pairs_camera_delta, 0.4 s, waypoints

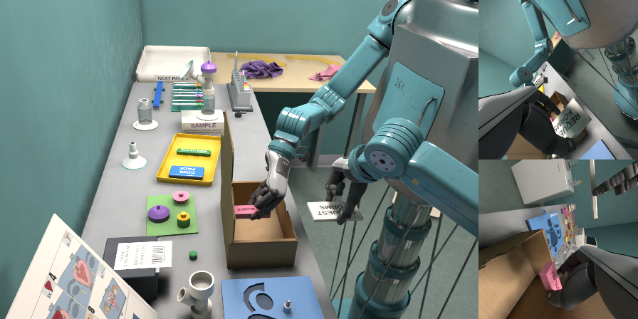R 33 115 909, -61 71 35, 11 51 -85, 15, tips 15 26 124, 15 68 125, 6 45 64. L 191 93 779, -23 84 49, 12 52 -85, 34, tips 15 -12 125, 16 -79 126, 6 -44 66. Base. Camera 684, 6 -85 -52

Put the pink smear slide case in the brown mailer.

R: position x=-4 y=+32 z=+19 grip=-15 thumb thumb_x=+1 thumb_y=+11 thumb_z=-2 index index_x=+1 index_y=-10 index_z=-2 middle middle_x=+0 middle_y=+0 middle_z=+0 | L: position x=+0 y=+0 z=+0 grip=-15 thumb thumb_x=+0 thumb_y=-6 thumb_z=+0 index index_x=+0 index_y=+6 index_z=+0 middle middle_x=+0 middle_y=+0 middle_z=+1 | base forward=+0 left=+0 turn_left=+0.0
